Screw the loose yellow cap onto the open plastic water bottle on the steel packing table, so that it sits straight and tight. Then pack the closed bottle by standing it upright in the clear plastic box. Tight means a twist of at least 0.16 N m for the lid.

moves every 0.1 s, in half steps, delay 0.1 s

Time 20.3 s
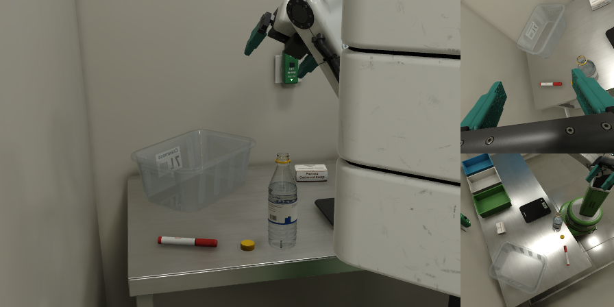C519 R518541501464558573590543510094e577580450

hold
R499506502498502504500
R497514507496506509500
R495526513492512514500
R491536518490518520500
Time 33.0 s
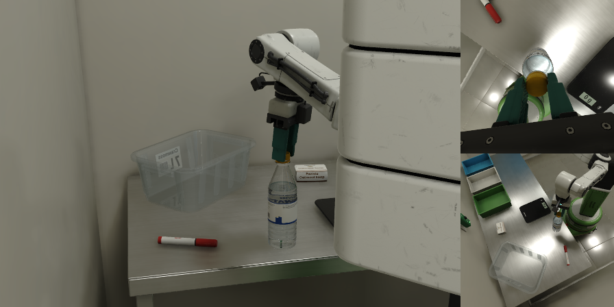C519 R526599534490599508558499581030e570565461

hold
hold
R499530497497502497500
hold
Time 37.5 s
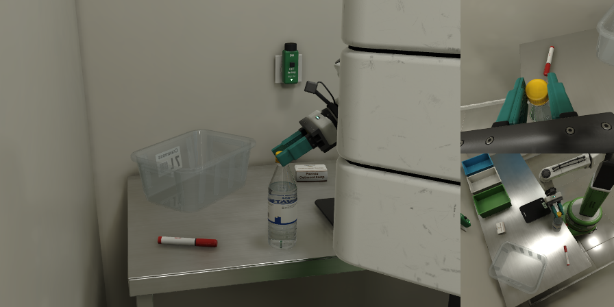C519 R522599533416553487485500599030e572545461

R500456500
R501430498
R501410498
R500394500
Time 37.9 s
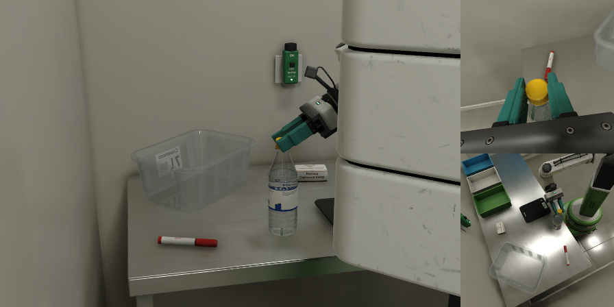C519 R522586533416553487485500599030e574538459

R502388501e525438491
R501388503500504500500e522458489
R496390505500508500500e513482488
R483410526499510502500e500494506
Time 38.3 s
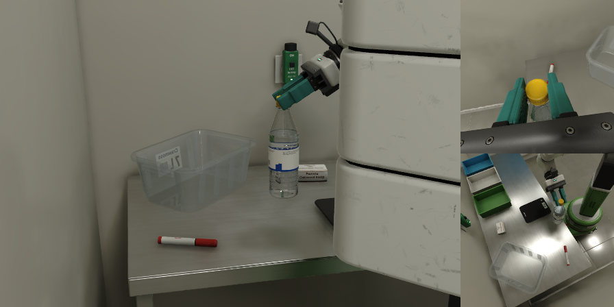C519 R522566534416554489487500599030e578530458

R466432551501514503500e480512533
R451466577501516503500e467524554
R442492589500518500500
R439506596499520502500
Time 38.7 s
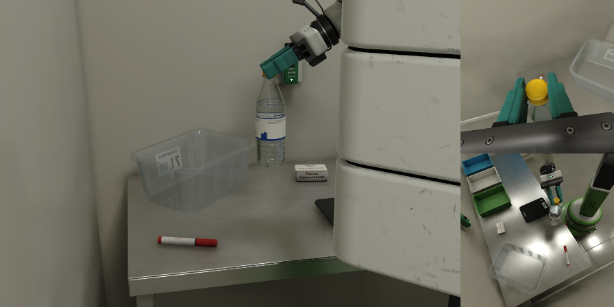C519 R514554545415553497497500600030e575532463

R439508596501522503500
R441508597501522503500
R441508597500522500500
R440508599500522500500e483520573
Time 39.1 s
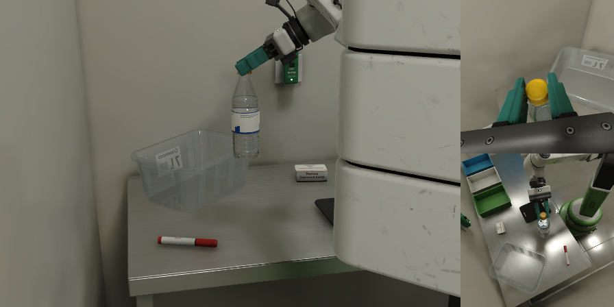C519 R500556568416554511514501599030e567538482

R439508596502520501500e487522575
R439506596501520503500e491520581
R442508595501518503500e494522588
R442506595501514503500e501520600
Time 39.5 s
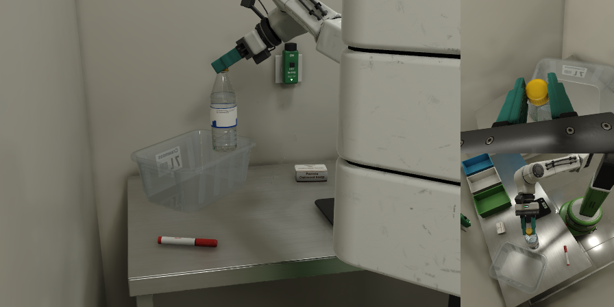C519 R487558589419554523527500596030e565543500

R442504595501512503500e509514610
R448504585501510503500e516508608
R457502569
R469500550
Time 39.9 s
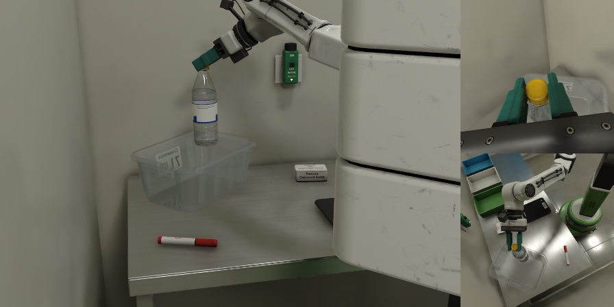C519 R477560605420553528533500594030e567545517

R479498535
R489498517
R498496506500502500500
hold
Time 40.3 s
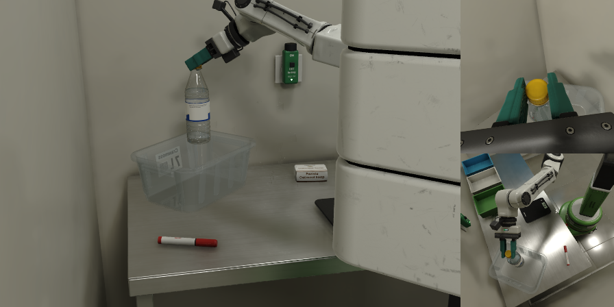C519 R473561611420553529534500594030e572545531

R501496498
hold
R500500500
R500518500
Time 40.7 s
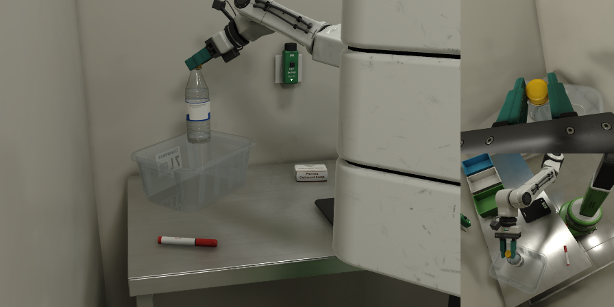C519 R473561611421553529534500594030e572545531

R503540499
R501566498
R500582500
R500596500
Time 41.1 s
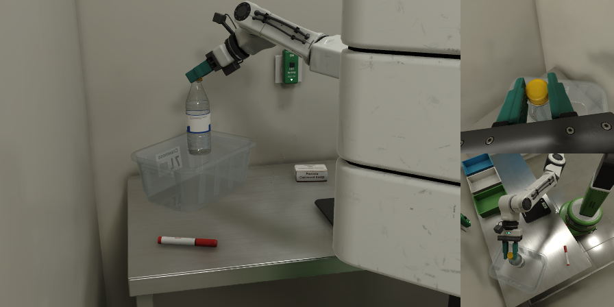C519 R473574611420553529534500594030e569552528

R502596501
R503586499e493540491
R501570498e499528493
R501550498
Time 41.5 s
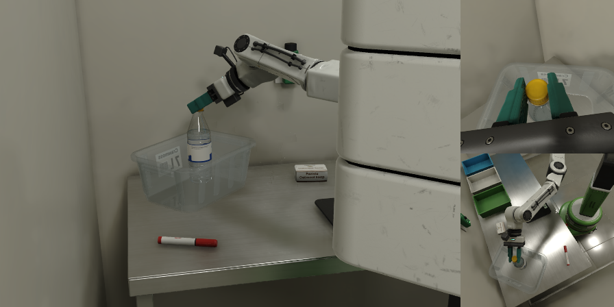C519 R473591611420553529534500594030e568560526

R501534498
R500518500
R500508500
R502502501
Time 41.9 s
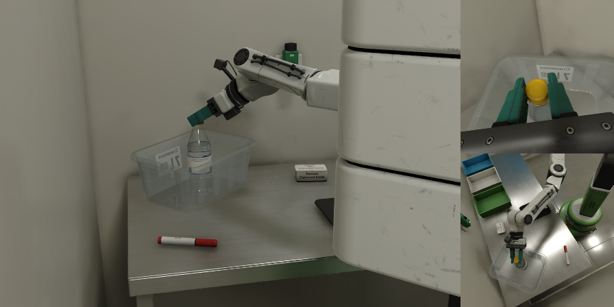C519 R473598611420553529534500594030e568563526

hold
hold
hold
R500500500500500500516
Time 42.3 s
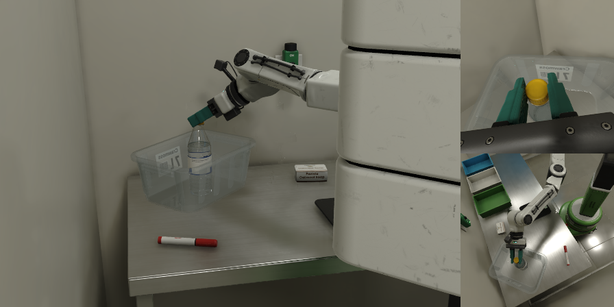C519 R473598611420553529534500594030e568564526

hold
hold
hold
hold
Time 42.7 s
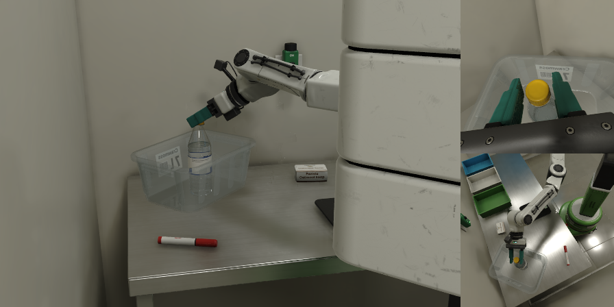C519 R473598611420553529534500594046e568564526

hold
R508494497500500500514
R518482492
R533464488
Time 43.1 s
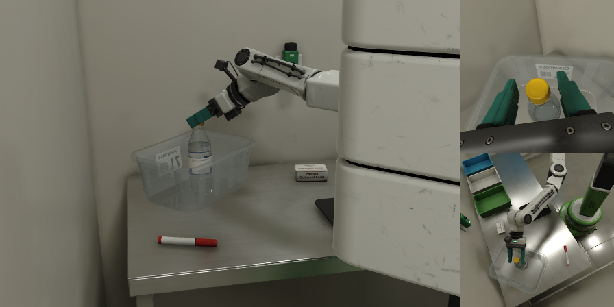C519 R475596610420553529535500594060e567563524

R549450481
R558440478
R562440475
R556446480
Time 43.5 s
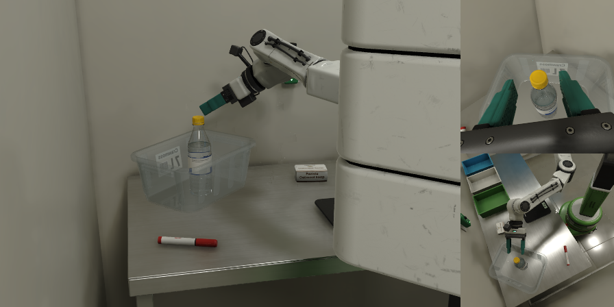C519 R486585606420553529535500594060e565557512

R541460484
R525476493
R510490497
hold
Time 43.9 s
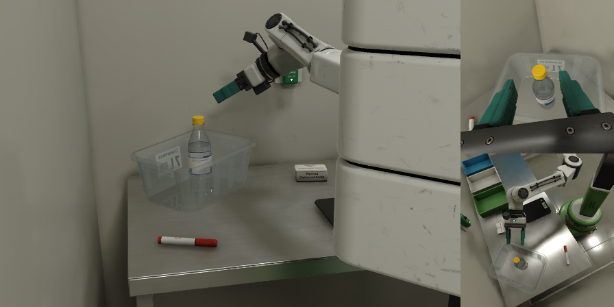C519 R492579604420553529534500594060e564554508

hold
hold
hold
hold
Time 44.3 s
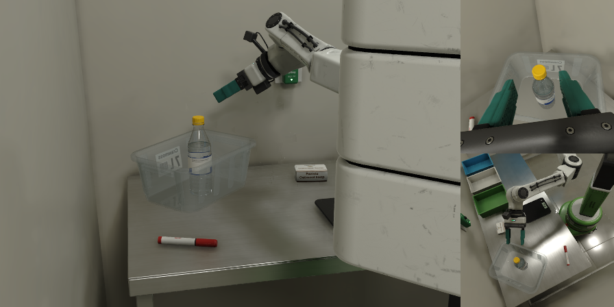C519 R492579604420553529534500594060e564554508

hold
hold
hold
hold
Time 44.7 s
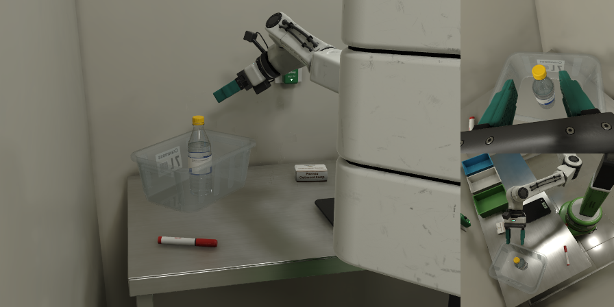C519 R492579604420553529534500594060e564554508

done
